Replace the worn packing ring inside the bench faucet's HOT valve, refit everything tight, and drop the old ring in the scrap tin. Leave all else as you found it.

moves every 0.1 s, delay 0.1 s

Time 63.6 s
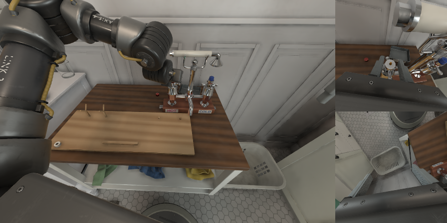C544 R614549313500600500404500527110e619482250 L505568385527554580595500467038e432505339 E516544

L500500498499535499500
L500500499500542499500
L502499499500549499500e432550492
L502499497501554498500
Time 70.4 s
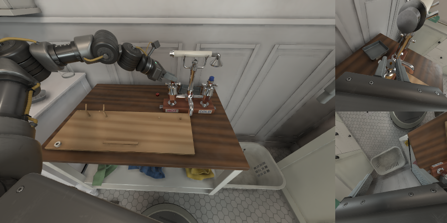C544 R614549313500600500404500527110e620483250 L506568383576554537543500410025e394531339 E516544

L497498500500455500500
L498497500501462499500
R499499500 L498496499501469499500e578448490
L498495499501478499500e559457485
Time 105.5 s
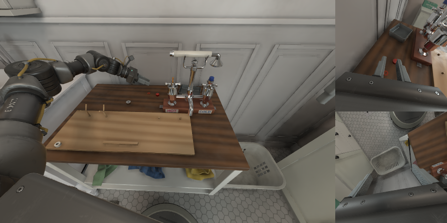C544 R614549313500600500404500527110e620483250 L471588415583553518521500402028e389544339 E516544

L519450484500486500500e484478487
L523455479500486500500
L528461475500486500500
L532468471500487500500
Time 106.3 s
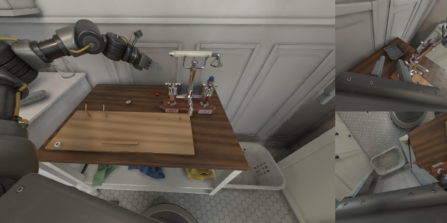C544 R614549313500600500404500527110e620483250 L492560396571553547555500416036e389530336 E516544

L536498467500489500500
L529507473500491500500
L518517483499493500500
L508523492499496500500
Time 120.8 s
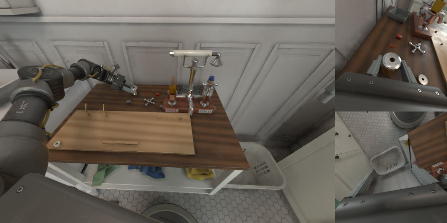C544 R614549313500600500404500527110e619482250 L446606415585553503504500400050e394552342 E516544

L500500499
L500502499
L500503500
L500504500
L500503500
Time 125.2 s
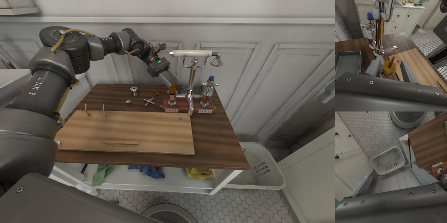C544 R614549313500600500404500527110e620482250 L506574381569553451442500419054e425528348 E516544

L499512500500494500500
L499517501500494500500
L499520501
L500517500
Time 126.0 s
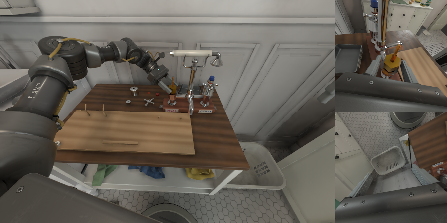C544 R614549313500600500404500527110e619482250 L506583381572553456448500414054e420534349 E516544

hold
hold
hold
hold
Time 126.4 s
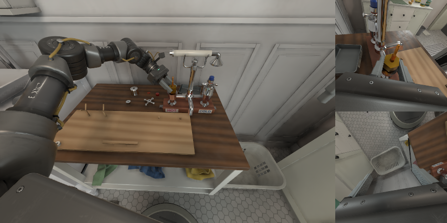C544 R614549313500600500404500527110e619482250 L506583381572553456448500414036e420534349 E516544

hold
L500500500500492500500
L501500501500483500500
L501501502500472500500e450523490
L501501502500464500500
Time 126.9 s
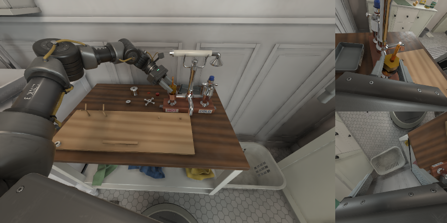C544 R614549313500600500404500527110e620482250 L506583382578553467461500408036e409538347 E516544

L500501503500457500500
L500500503500454500500
L500500503500453500500
L499500503500452500500e496492497
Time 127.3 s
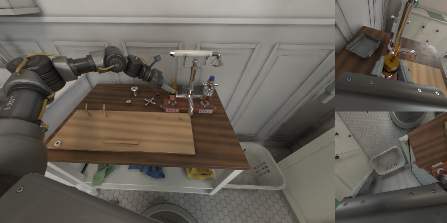C544 R614548313500600500404500527110e620482250 L506583383584554508510500400036e395544342 E516544

L499501503500452500500
L499501502500453500500
L499501502500458500500
L499501501500465501500
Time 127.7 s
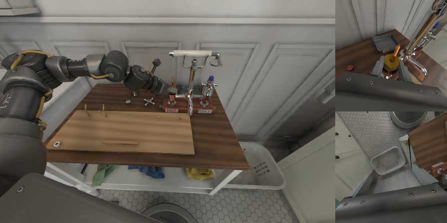C544 R614549313500600500404500527110e619482250 L505583384558554561573499432036e405535345 E516544

L499500501501470501500
R499499500 L499500501501475501500e577459500
L499499501501481501515
L499499501501489501500
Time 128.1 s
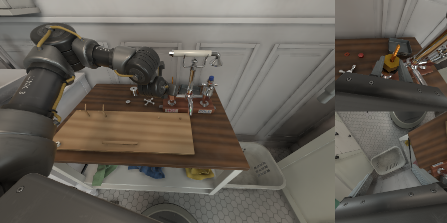C544 R614549313500600500404500527110e619482250 L504583384533554578592499461036e427524347 E516544

L500499500e515491498
Le504496499
L500500500500504500500e490497499
R500500499 L501501499500512500500e464507501
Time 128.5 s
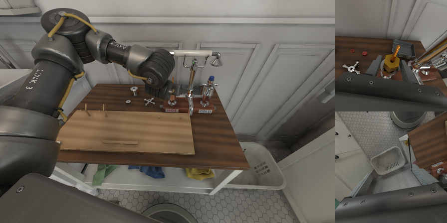C544 R614549313500600500404500527110e619482250 L505582384525553581595500470051e436519346 E516544

L501501499500521500500
L500501499499528500500
L500500500500532500500
L501499500500537499500e425542486
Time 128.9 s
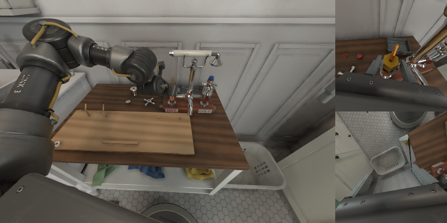C544 R614549313500600500404500527110e620482250 L505583384546554570583500445051e410530345 E516544

L502499498500544499500
L502497497500549499500
L501497497501552498500
L500498497500553498500
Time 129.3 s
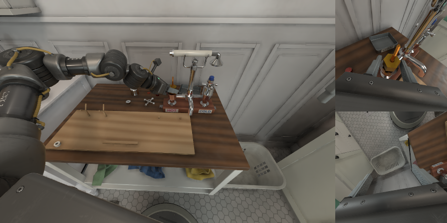C544 R614548313500600500404500527110e620482250 L506583383576555534541500409051e393541341 E516544

L500500497500554499500
L500500496500553499500
L501500496499551499500
L500499496499547499500
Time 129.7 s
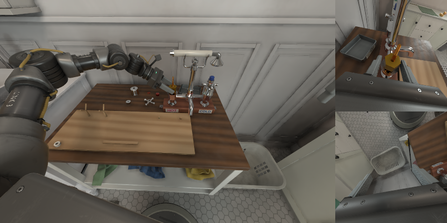C544 R614548313500600500404500527110e620482250 L506583382582554483480500402051e403540345 E516544

L500497497500538500500
L499497497500528500470
L499499497500515501500
L498500498
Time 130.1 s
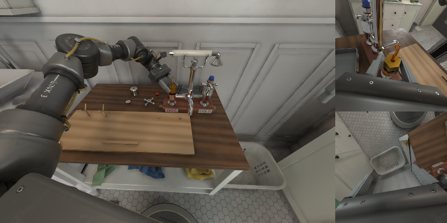C544 R614549313500600500404500527110e619482250 L505582381564553444434500425047e432533350 E516544

L499500501500501500500
L499500501500498500500
L500501501500490500500
L500501502500480500500
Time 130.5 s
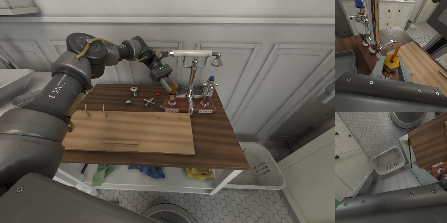C544 R614549313500600500404500527110e619482250 L506582381560553440430500429036e436533350 E516544

L501502502500468500500
L501502503500458501500e412524486
R501501501 L500502504500452501500
L500501504500449500500
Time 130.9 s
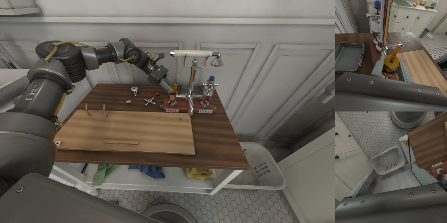C544 R614548313500600500404500527110e620482250 L507582382578553467461500408036e413538348 E516544

R503502501 L500501504500447500500
L498501504500445500500e475502488
L498501504500444501500e503489500
L497502503500446501500
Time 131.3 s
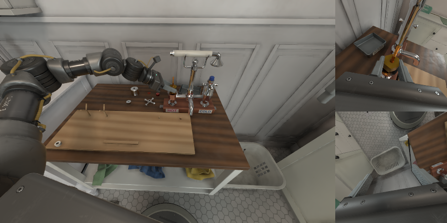C544 R614549313500600500404500527110e620482250 L506582383578554532539500408036e394542342 E516544

L498501502500454500500
L499501501500462500500
R498500501 L498501500500468500500
L498501500501471501500e583449502
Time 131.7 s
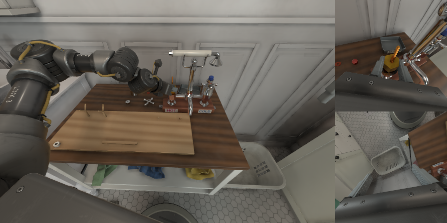C544 R614549312500600500404500527110e619482250 L505582384550554568581499441036e408533346 E516544

L498500500501476501500e576451493
L498499500501486501500
R500499499 L499499500
hold
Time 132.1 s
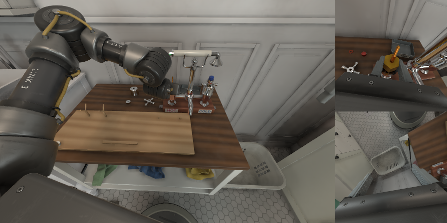C544 R613549313500600500404500527110e619482250 L504582384526554580595499469036e434517346 E516544

L499499499
hold
R500500500 L499499499501500501515
hold
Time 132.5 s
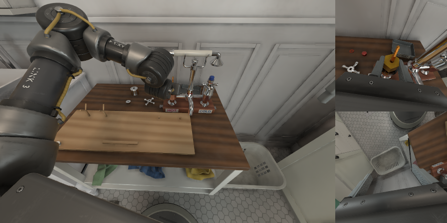C544 R614549312500600500404500527110e619482250 L505582384526554580595499469036e436517345 E516544

hold
hold
hold
L501501500500505500500e487498499
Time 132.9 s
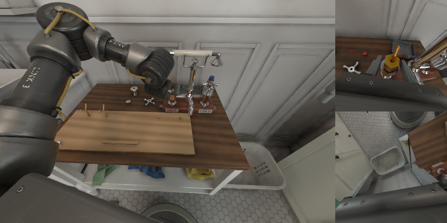C544 R614549313500600500404500527110e620482250 L505582384526553581595500469051e436516345 E516544

L501501500500513500500e462507501
L500501500499522500500
L500501499499529499500
L500500499500533499500
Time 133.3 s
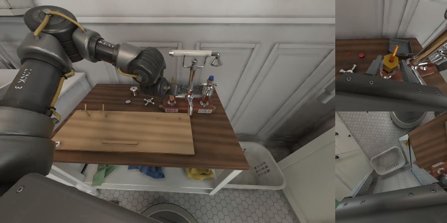C544 R614549313500600500404499527110e619482250 L505583384540554574588501452051e416524346 E516544

L501499499500538499500
L502498498500544499500e441535484
L502497498501550498500
L501497497501553498500
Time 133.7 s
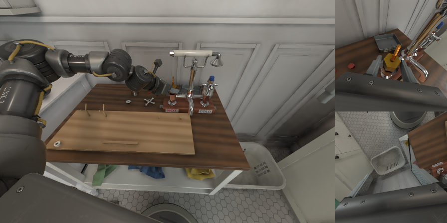C544 R614549313500600500404500527110e620482250 L506583383567555549559500420051e398535342 E516544

L500499497500554498500
L500499496500553499500
L500500496500553499500
L500500495499551500500
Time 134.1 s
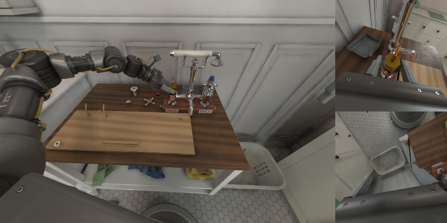C544 R614549313500600500404500527110e620482250 L506583383584554495494500400051e398539343 E516544

L500499496499546500500
L500498497500536500500
L499498497500525500470
L499499498500513500500
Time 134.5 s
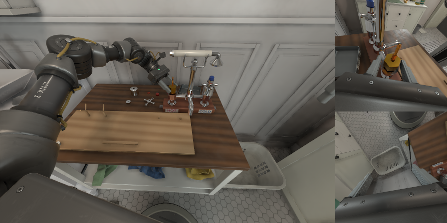C544 R614549313500600500404500527110e619482250 L505583381565553445435500424051e432533350 E516544

hold
hold
hold
hold
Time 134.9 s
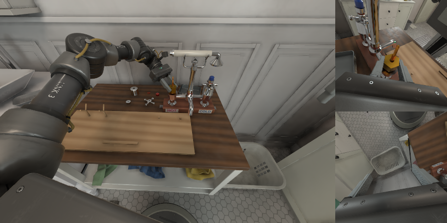C544 R614549313500600500404500527110e620482250 L505582381560553440430500429036e435533350 E516544

L500500500500497501500
L500501501500489501500
L501501501500478501500
L501502502500465501500
L501502502500457501500e415520484
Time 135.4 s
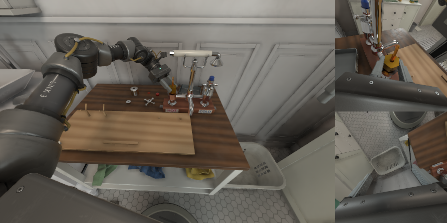C544 R614549313500600500404500527110e620482250 L506582382571553453445500417036e419535349 E516544

L501501503500451501500
L501501503500450500500
R503502501 L501500504500448500500e458507482
L499501504500448500500
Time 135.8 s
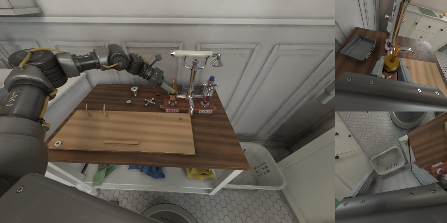C544 R614549313500600500404500527110e620483250 L507583383584554505507500400036e395541342 E516544

L499501503500447500500
L498501503500448500500
L499501502500455500500
R499500501 L499501502500463501500
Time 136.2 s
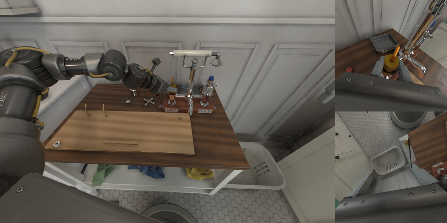C544 R614549313500600500404500527110e620482250 L505582383565554554564500423036e397537342 E516544

L499501501500469501500
L499500501501473501500e581458502
L499500501501478501515e573461494
L499499501501486501500
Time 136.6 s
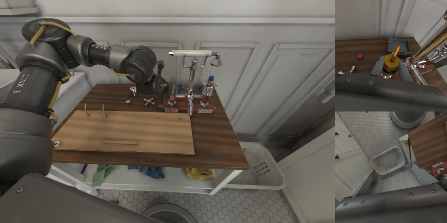C544 R614549313500600500404500527110e619482250 L504582384535554577591499459036e425521346 E516544

R500499499
R499499500 L499500500
L499501500500503501500e494498499
L501501499500511500500e471503500
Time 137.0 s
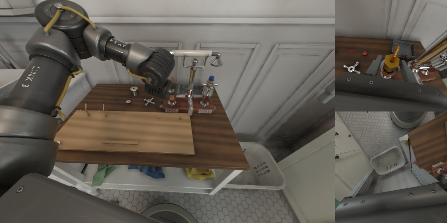C544 R614549313500600500404500527110e620482250 L505582384525553581595500470051e437515344 E516544

L502500499500519500500
L501501499500527500500
L500501500500531500500
L500500500500536499500
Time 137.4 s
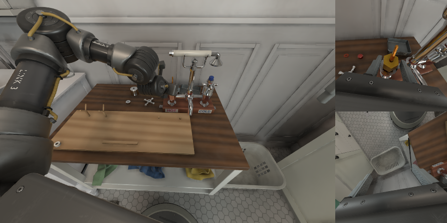C544 R614549313500600500404500527110e619482250 L505583384545554571584501446051e412525345 E516544

L502498498500542499500
L502497497500548499500e452532486
L502497497501552498500
L501498497500553498500
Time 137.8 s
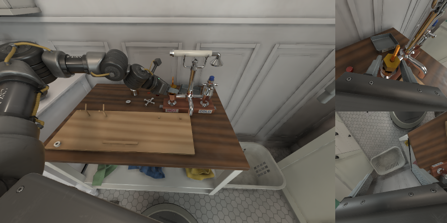C544 R614549313500600500404500527110e620482250 L506583383575555537544500410051e394537340 E516544

L500500496500554499500
L500499496500553499500
L500500496499551499500
L500499496499549499500
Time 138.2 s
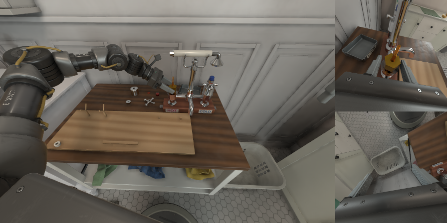C544 R614549313500600500404500527110e620482250 L506583382583554486483500401051e402538344 E516544

L500498497500540500500
L500498497500530500470
L499499497500518501500
hold
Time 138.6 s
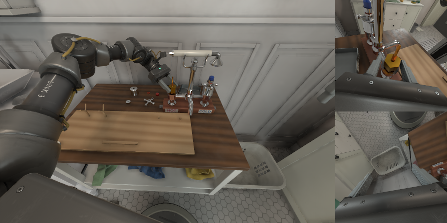C544 R614549313500600500404500527110e619482250 L505582381565553445435500424051e430533350 E516544

hold
L499500500500499500500
L500500501500492500500
L500500501500483500500
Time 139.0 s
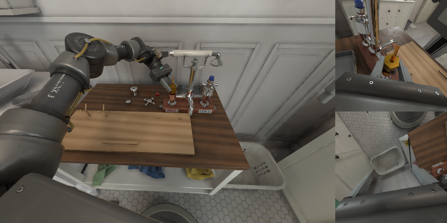C544 R614549313500600500404500527110e619482250 L505582381561553441430500428036e433532350 E516544

L501501502500470500500
L501501503500460500500e416514486
L500501503500453500500
R502501500 L500500504500449500500
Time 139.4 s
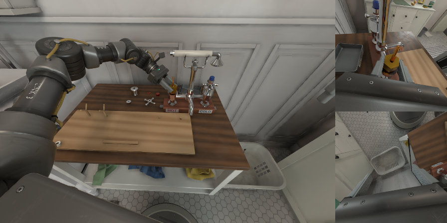C544 R614549313500600500404500527110e620482250 L507582382577553464458500409036e414535348 E516544

L500500504500448500500
L499500504500448500500
R502501502 L499500504500447500500
L498501503500447501500
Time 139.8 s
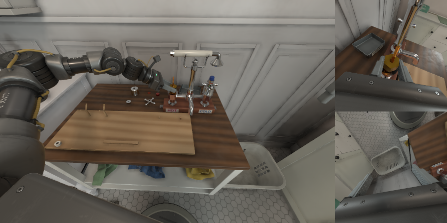C544 R614548312500600500404500527110e620482250 L506582383580553529534500406036e394539341 E516544

L498501502500452501500
L499501501500459500500
R499500500 L498501501500466500500
L498500501500470500500e582456504
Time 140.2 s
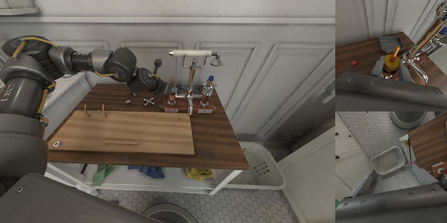C544 R614549312500600500404500527110e619482250 L505582384552554566579500438036e407530345 E516544

L498500500501474500500e579455495
L498499500501483500500
R500499500 L499499500e529483493
hold
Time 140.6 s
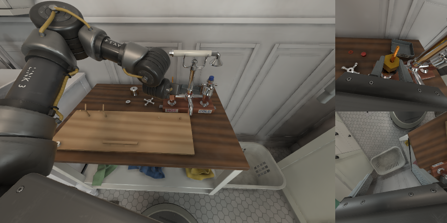C544 R613549313500600500404500527110e619482250 L504582384526554580595500469036e436514344 E516544

hold
hold
L500500500500500500500
hold
